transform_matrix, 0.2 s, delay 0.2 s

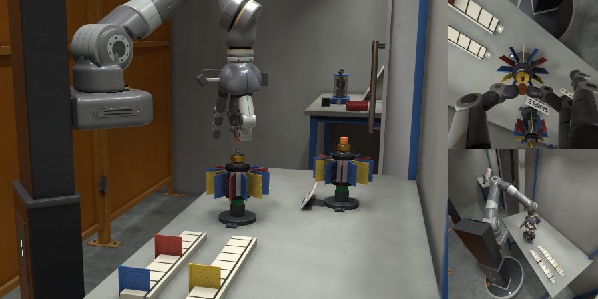R 295 -278 1056, 0 0 -100, 23 97 0, 12, tips 0 -20 157, 30 99 175, 0 15 160, -30 95 176. Base. Camera -358 -1433 1296, 46 87 -20, 88 -47 0
matrix: -0.973 0.230 0.003 0.295 0.230 0.973 -0.001 -0.278 -0.003 0.000 -1.000 1.056; gripper: 0.012; thumb: 0.000 -0.020 0.157; index: 0.030 0.099 0.175; middle: 0.000 0.015 0.160; ring: -0.030 0.095 0.176
base: 0.000 0.000 0.000

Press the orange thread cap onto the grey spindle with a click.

matrix: -0.973 0.230 0.002 0.291 0.230 0.973 0.000 -0.276 -0.002 0.001 -1.000 1.040; gripper: 0.000; thumb: 0.000 -0.013 0.154; middle: 0.000 0.002 0.153
